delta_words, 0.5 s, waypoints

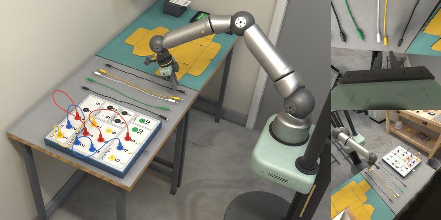R 113 1200 1511, 39 91 -9, 21 0 98, 20. Camera 1284, 4 67 74, 100 -6 0

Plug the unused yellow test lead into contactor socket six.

R right 3 down 60 away 2 tipnear 4 cw 1 tipright 19
